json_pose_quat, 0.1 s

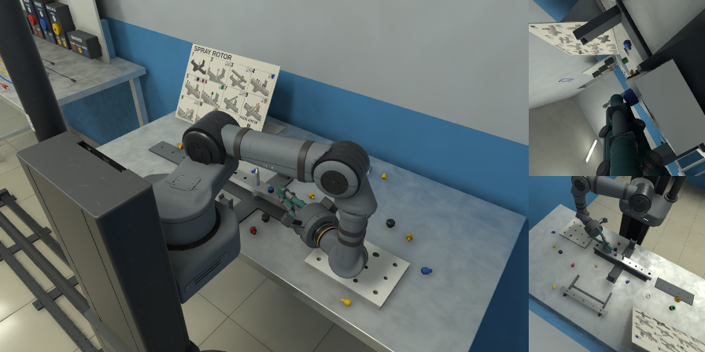R 396 2 85, 38 92 -7, 19 -15 -97, 4. Base. Camera -273 -501 777, 61 51 -61, 64 -77 -1
{"arm": {"position": [0.396, 0.002, 0.085], "rotation": [0.648, -0.730, 0.057, -0.209], "gripper": 0.004}, "base": [0.000, 0.000, 0.000]}

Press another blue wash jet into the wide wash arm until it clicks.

{"arm": {"position": [0.397, 0.002, 0.084], "rotation": [0.633, -0.744, 0.053, -0.206], "gripper": 0.007}}
